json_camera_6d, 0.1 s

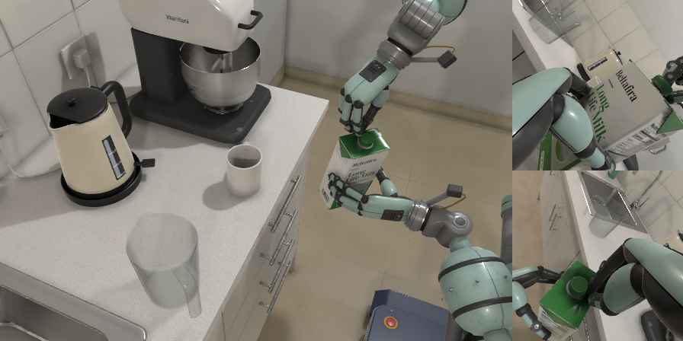R 203 -83 871, -1 70 71, -86 36 -37, 0, tips 15 40 123, 23 52 125, 7 52 125, -10 40 63. L 208 3 934, -42 -69 60, 91 -29 30, 85, tips 9 3 124, 19 -99 126, 5 -96 127, -12 -97 123. Camera 761, 0 -70 -71
{"right": {"position": [0.203, -0.083, 0.871], "rotation": [0.513, 0.619, -0.595, -0.858, 0.358, -0.368], "gripper": 0.000, "thumb": [0.015, 0.040, 0.123], "index": [0.023, 0.052, 0.125], "middle": [0.007, 0.052, 0.125], "ring": [-0.010, 0.040, 0.063]}, "left": {"position": [0.208, 0.003, 0.934], "rotation": [0.028, -0.665, -0.746, 0.909, -0.295, 0.296], "gripper": 0.085, "thumb": [0.009, 0.003, 0.124], "index": [0.019, -0.099, 0.126], "middle": [0.005, -0.096, 0.127], "ring": [-0.012, -0.097, 0.123]}}

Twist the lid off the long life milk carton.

{"right": {"position": [0.204, -0.083, 0.871], "rotation": [0.513, 0.618, -0.595, -0.858, 0.358, -0.368], "gripper": 0.000, "thumb": [0.015, 0.043, 0.124], "index": [0.024, 0.050, 0.126], "middle": [0.006, 0.050, 0.125], "ring": [-0.010, 0.040, 0.066]}, "left": {"position": [0.209, 0.002, 0.932], "rotation": [0.026, -0.665, -0.746, 0.908, -0.296, 0.295], "gripper": 0.071, "thumb": [0.017, -0.037, 0.125], "index": [0.021, -0.080, 0.129], "middle": [0.003, -0.079, 0.126], "ring": [-0.013, -0.088, 0.124]}}
